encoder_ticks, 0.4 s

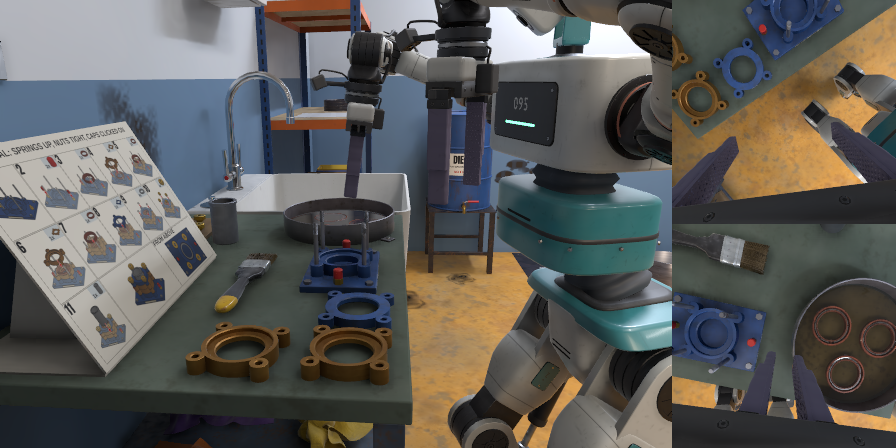R joints 118 38 -101 114 -75 87 84, 414 -145 123, 13 -4 -99, -18 -98 2, 24. L joints 121 46 -87 122 122 -99 39, 320 164 187, 1 0 -100, -64 -77 -1, 128. Torso joints 304. Base. Camera 583 832 331, -13 -95 -27, -99 15 -2
3392,2481,897,3347,1196,3043,3006,24,3425,2568,1054,3435,3431,920,2495,128,304,0,0,2048

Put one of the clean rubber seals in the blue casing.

3312,2583,876,3273,1158,3049,2638,88,3425,2568,1054,3435,3431,920,2494,128,304,0,0,2048
